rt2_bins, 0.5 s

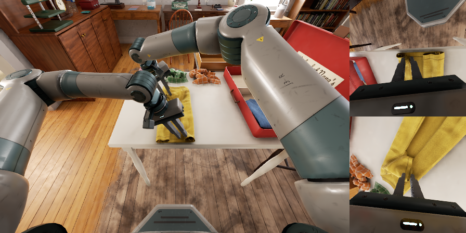R 684 40 35, 18 -34 -92, -43 82 -38, 18. L 438 -27 28, 0 -46 -89, 0 89 -46, 18. Base. Head 0 48. Camera 135 1 476, 67 0 -75, 0 -100 0

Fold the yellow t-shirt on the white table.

0 123 139 130 160 144 121 219 128 147 129 182 127 128 219 128 128 128 128 128
